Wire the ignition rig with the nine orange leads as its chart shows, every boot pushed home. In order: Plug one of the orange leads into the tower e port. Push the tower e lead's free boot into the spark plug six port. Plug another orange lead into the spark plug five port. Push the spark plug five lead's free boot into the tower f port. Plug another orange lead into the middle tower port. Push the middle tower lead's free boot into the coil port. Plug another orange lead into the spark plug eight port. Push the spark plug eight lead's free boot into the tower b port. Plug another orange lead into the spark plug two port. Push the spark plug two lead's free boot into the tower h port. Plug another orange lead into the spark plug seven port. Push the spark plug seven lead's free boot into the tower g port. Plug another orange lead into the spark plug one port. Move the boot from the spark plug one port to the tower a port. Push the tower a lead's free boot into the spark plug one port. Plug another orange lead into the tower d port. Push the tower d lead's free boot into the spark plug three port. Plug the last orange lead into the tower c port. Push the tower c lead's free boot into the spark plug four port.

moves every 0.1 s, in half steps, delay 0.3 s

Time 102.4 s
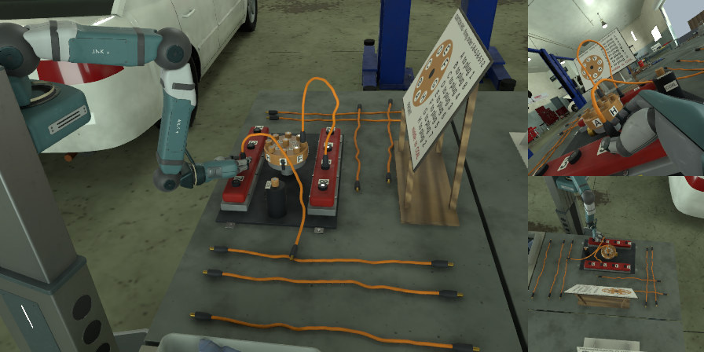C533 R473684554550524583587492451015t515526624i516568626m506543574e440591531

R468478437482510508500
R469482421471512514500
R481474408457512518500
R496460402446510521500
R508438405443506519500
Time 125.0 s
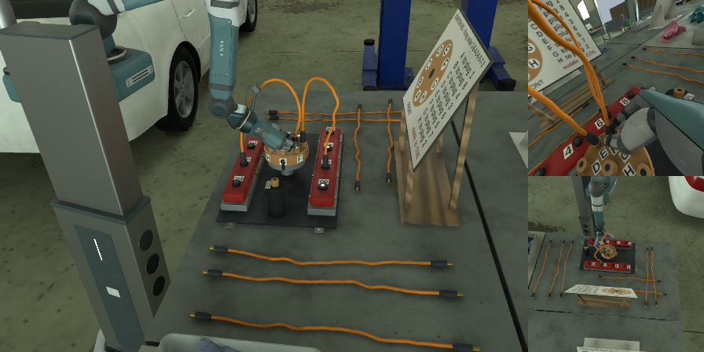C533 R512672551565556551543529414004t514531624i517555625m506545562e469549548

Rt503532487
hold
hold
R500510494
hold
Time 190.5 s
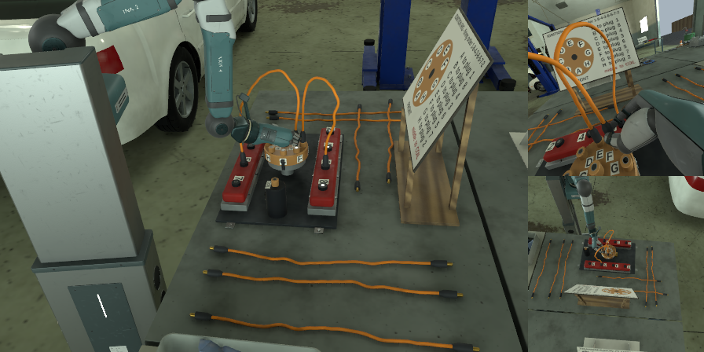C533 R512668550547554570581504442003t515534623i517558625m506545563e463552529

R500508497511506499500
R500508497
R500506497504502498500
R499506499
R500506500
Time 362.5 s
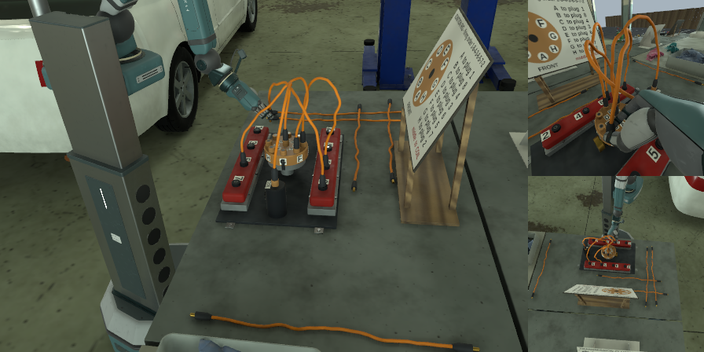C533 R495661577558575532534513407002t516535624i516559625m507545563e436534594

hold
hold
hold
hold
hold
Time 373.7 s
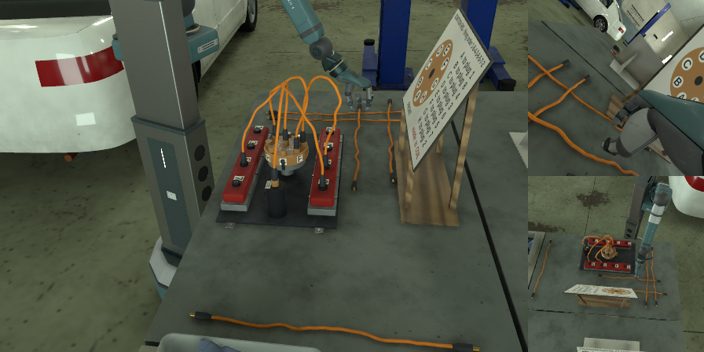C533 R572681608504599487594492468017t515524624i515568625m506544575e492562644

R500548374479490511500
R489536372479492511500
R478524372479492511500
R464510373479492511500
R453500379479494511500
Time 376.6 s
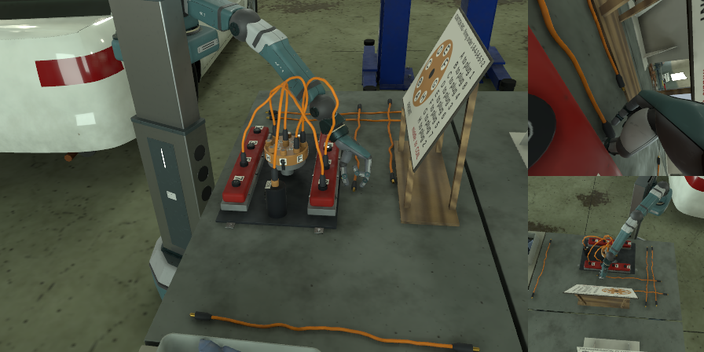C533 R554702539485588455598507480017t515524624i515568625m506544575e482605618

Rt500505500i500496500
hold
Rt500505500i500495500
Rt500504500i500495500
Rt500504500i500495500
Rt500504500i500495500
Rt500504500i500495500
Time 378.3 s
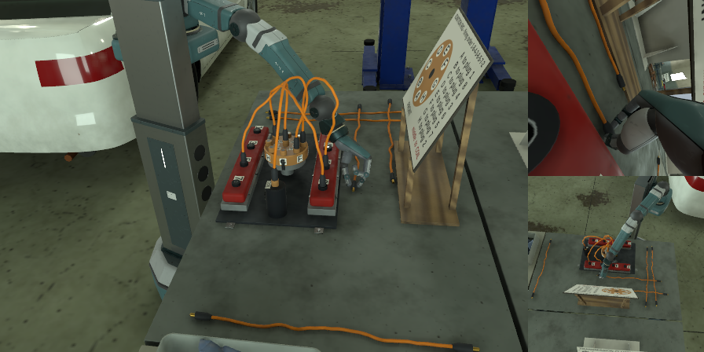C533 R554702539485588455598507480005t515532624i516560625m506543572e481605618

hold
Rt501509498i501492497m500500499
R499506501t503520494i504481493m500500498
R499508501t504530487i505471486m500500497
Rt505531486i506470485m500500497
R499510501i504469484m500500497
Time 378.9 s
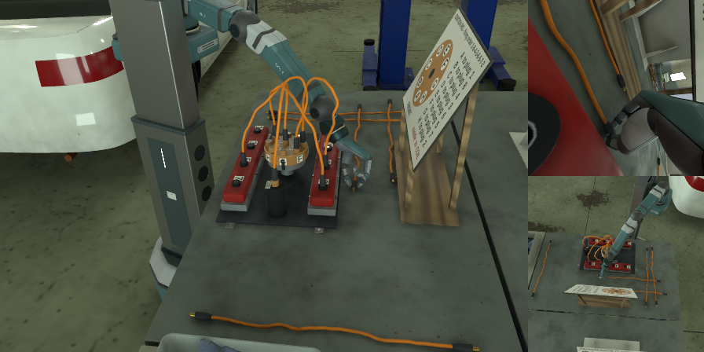C533 R554702539485588454598507480004t515533624i516559625m506543571e481606618

R499510501m500500497
Rm500500497
Rm500500497
hold
Rm500501498
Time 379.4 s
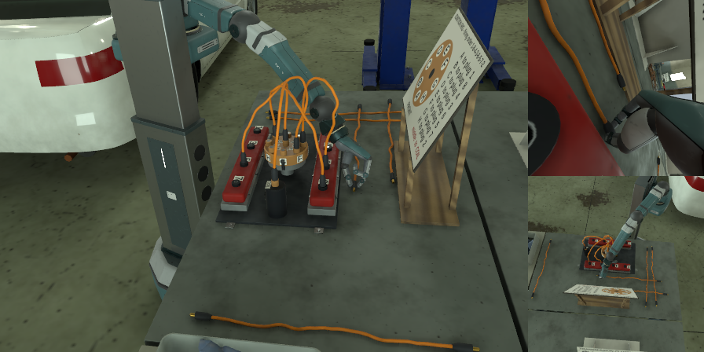C533 R554702539485588454598506480001t514535623i516559625m506543567e481606618

R499508501
R500498503
R502484507501500499500
R510466519503504494500
R516452536505506491500
R523444555509510484500
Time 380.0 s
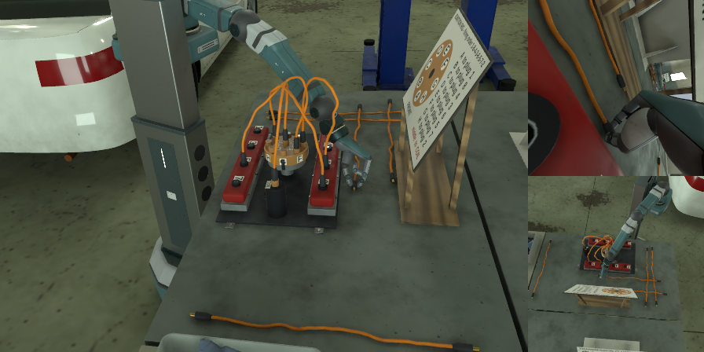C533 R554702539485588455598507480002t514535623i516559625m506545564e481605618

R526442572512516478500
R520440591517522469500
R507442600522530463500
R477444598526536456500t507529487m500501499
R447450586529542453500
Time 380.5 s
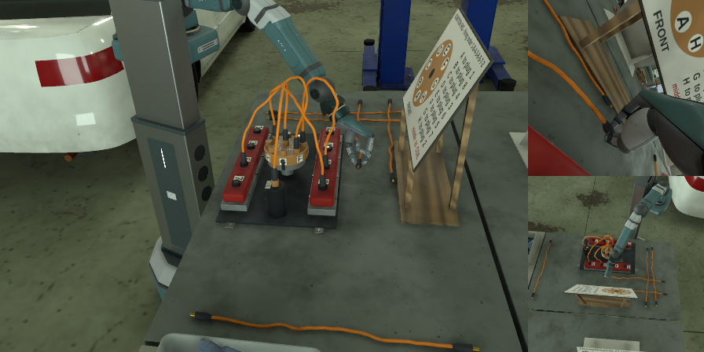C533 R560688555496593463595492469002t514535623i517559625m506545564e485581623

R423462571530544452500
R415472555530544452500
R425486548530542452500
R442496547531538450500
R467506548534534450500
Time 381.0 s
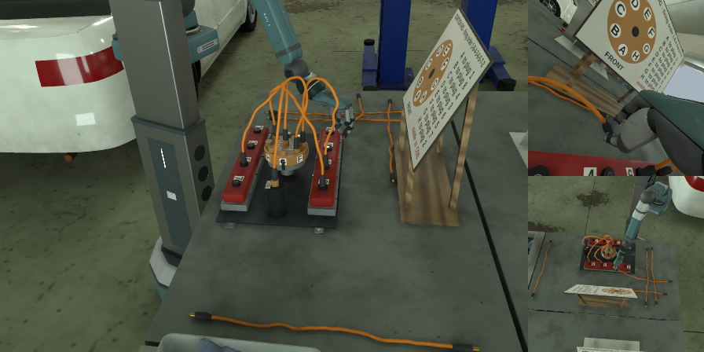C533 R550677575523595481572470437002t516535624i517558625m506546563e481560629

R488512549538530448500
R504514547541528448500
R511510542543524450500
R509500532540522455500
R503494524536520460500
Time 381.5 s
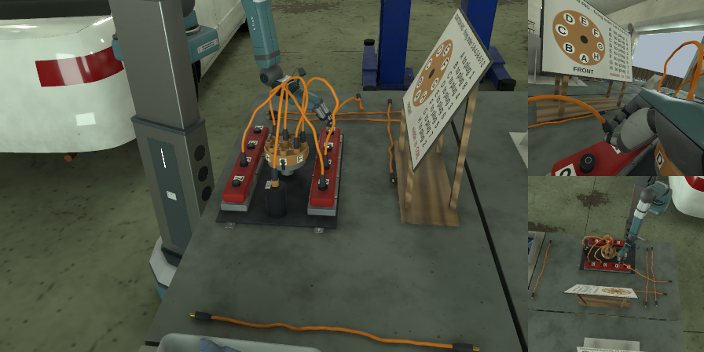C533 R541676588560580495533470410002t516535624i517558625m506546563e480558629

R495500514529518467500
R492508509524514476500
R495518503516508485500
R496524502507504493500
R497516500503502497500
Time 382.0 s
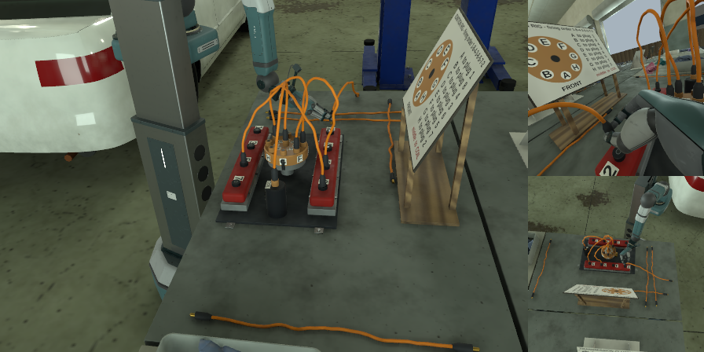C533 R543675595584554503508493401002t516535624i517558625m506546563e484564630

R500506500
hold
hold
hold
hold
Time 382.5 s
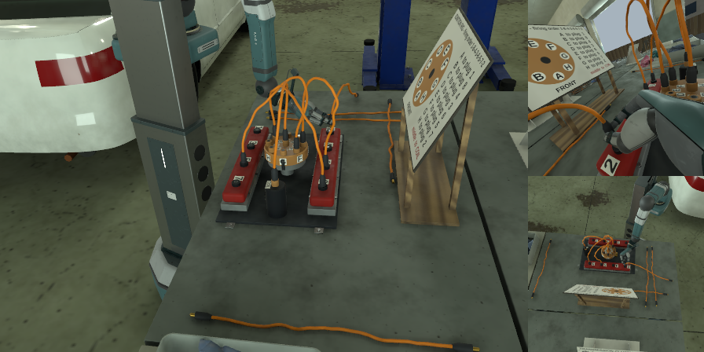C533 R542678595587549503505498400002t516534624i517558625m506546563e485568629

hold
hold
hold
hold
hold
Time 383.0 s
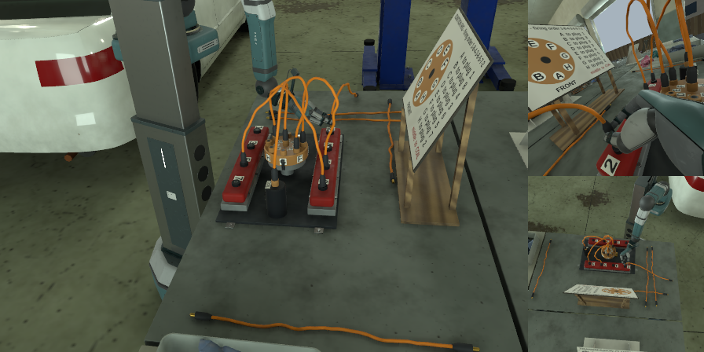C533 R542678595587549503505498400002t516534624i517558625m506546563e486568629

hold
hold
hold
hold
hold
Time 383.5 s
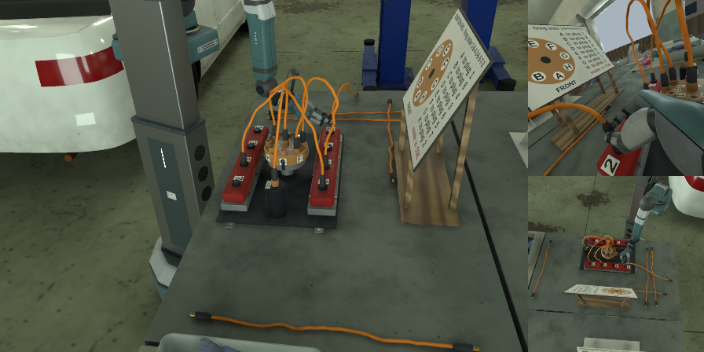C533 R542678595587549503505498400002t516534624i517558625m506546563e486568629

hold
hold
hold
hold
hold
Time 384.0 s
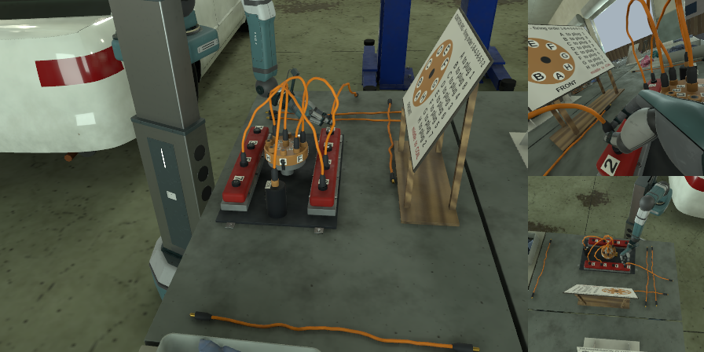C533 R542678595587549503505498400002t516534624i517558625m506546563e486568629

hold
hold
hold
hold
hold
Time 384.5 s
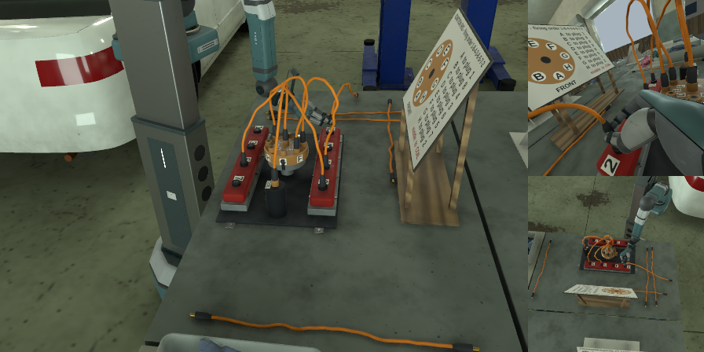C533 R542678595587549503505498400002t516534624i517558625m506546563e486568629

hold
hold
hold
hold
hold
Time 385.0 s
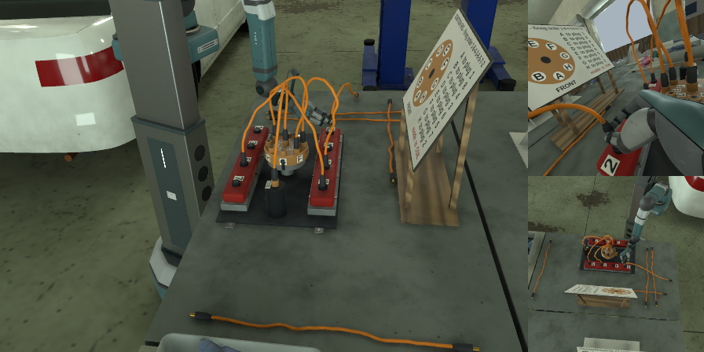C533 R542678595587549503505498400002t516534624i517558625m506546563e486568629

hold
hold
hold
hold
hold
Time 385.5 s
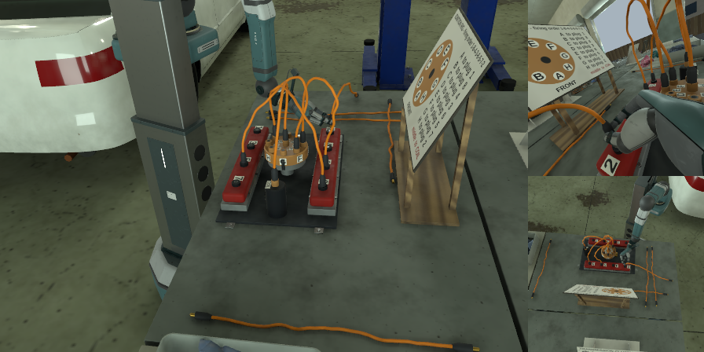C533 R542678595587549503505498400002t516534624i517558625m506546563e486568629

Rt507530486
hold
hold
hold
hold
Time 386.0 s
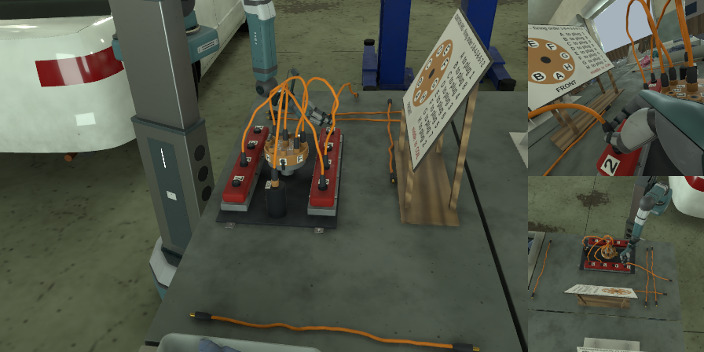C533 R542678595587549503505498400002t516534624i517558625m506546563e486568629

hold
hold
hold
hold
hold
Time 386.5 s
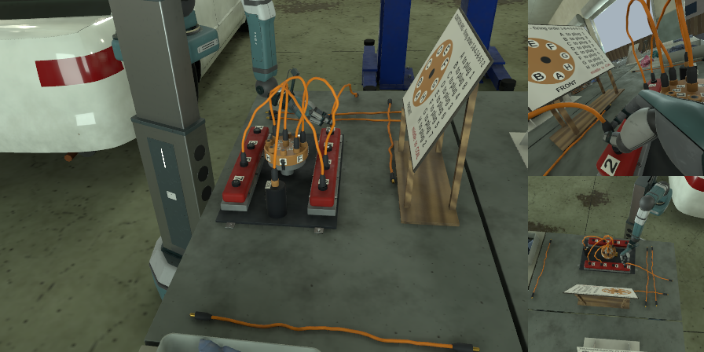C533 R542678595587549503505498400002t517534624i517558625m506546563e486568629

hold
hold
hold
hold
hold
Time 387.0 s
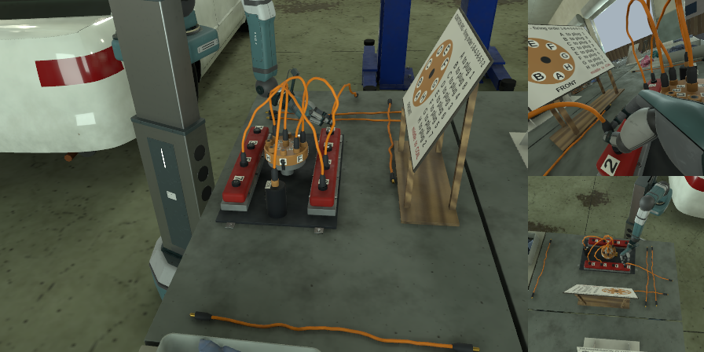C533 R542678595587549503505498400002t518534624i517558625m506546563e486568629

hold
Rt504530486
hold
hold
hold
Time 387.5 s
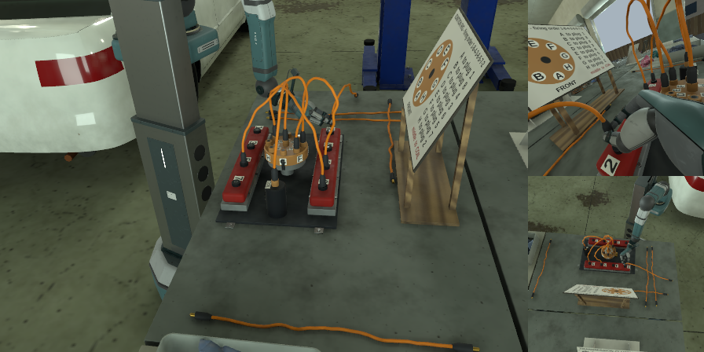C533 R542678595587549503505498400002t518534624i517558625m506546563e486568629

hold
R497504500498502493500
R494508500497502489500
R494510500496502486500
R494510500498502487500
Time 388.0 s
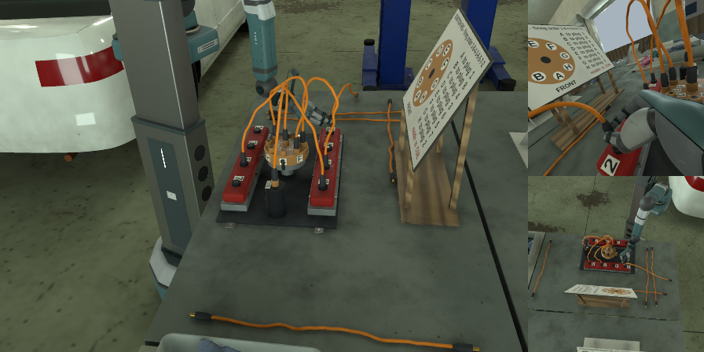C533 R542678595587549503505498400002t517534624i517558625m506546563e486568629

R496510499498502493500
R499506499
R500504500
R500504503
R500506500t503530486
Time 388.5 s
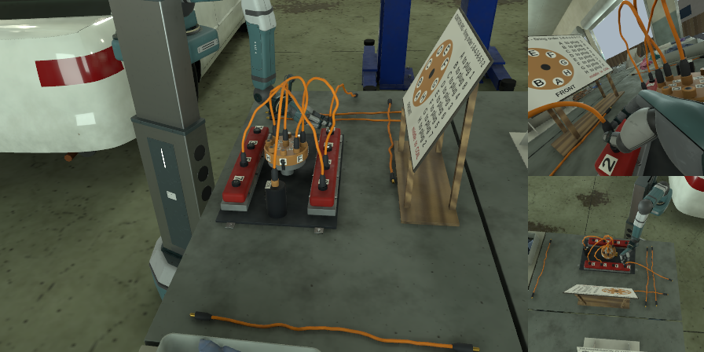C533 R541681595591541500503495400002t517534624i517558625m506546563e487575627

R500506500
R500504500
R500504500
R500506500
R500506500
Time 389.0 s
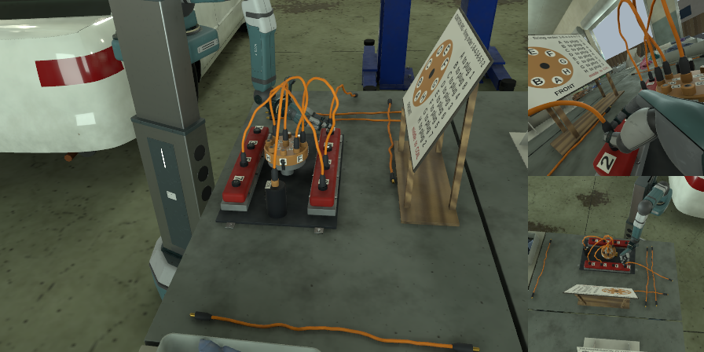C533 R541682595591541500503495400002t517534624i517558625m506546563e487577627

hold
R501504501
hold
hold
R500504500500500500500
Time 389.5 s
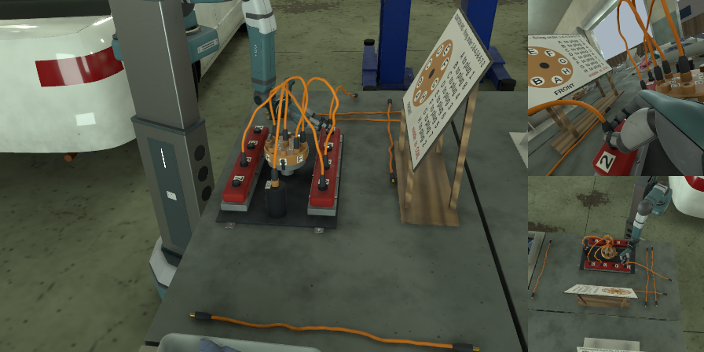C533 R541682595591541500502495400002t517534624i517558625m506546563e487577627

hold
hold
hold
hold
R501506501t503529487i505470484
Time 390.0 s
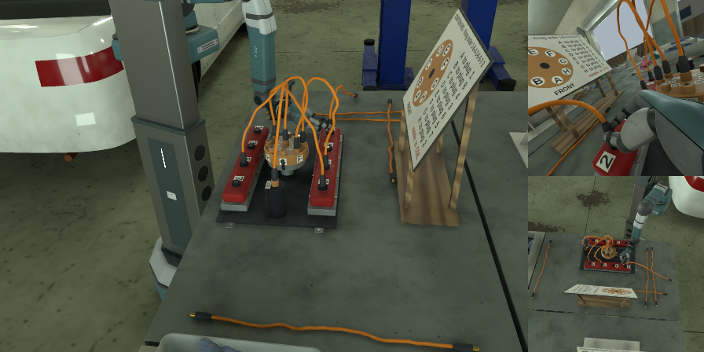C533 R541683595591541500503495400002t517534624i517558625m506546563e487578627

R500510503t503528488i505471485
R500512503
R500512503t503527489i505472486
R500514503t503526489i505473486
R500516503i505473487
R500518503
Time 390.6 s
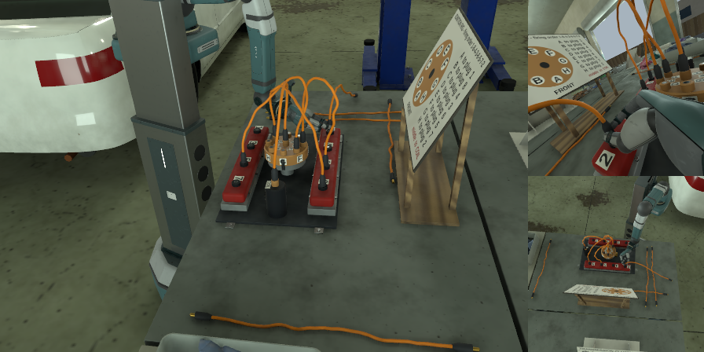C533 R541683595592540500503495400002t517534624i517558625m506546563e487579627

R500518503i505474487
hold
hold
R499510504t501525489
hold
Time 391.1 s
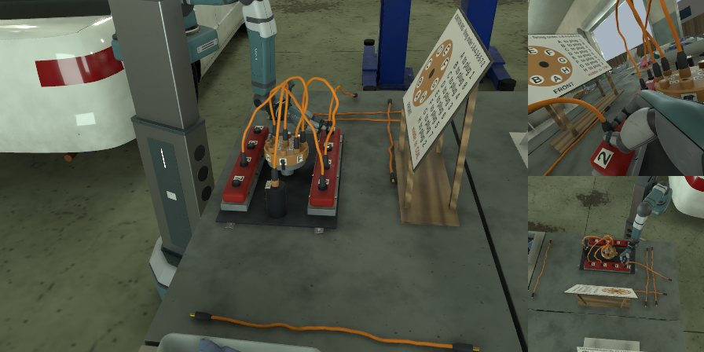C533 R541685595592540500502494400002t517534624i516558625m507545563e488580626

hold
hold
R500504506t500513496i502486495
R499498504t500499500i500499500
Rt500498500i500502500
R500500503t501496500i500503500
